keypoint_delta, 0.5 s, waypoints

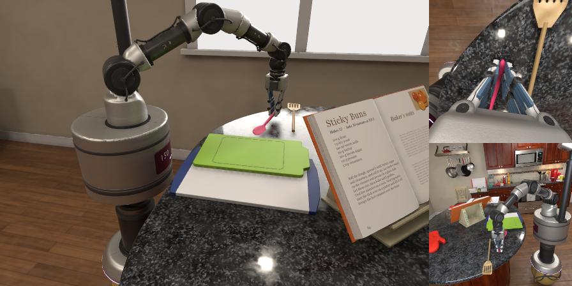R 257 470 1229, 1 100 1, 89 0 -46, 14. Camera 503, -1 45 89, 100 1 0

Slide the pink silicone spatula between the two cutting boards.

R466491496512500492492500519
